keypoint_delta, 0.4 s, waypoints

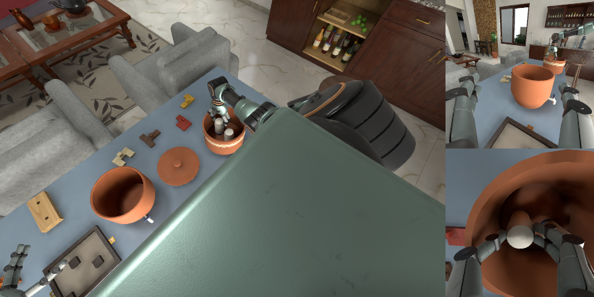R -17 793 581, 0 100 0, 85 0 -53, 42, tips 0 -30 146, 12 28 147, -12 30 147. L -557 669 -25, 28 9 96, 96 -2 -28, 126, tips 0 75 145, 12 -74 147, -12 -74 147. Base. Camera 915, 0 88 47, 100 0 0

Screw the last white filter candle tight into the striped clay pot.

R500500500521500502480500498t500514497i500490498m500489498 L500500500 B500500499
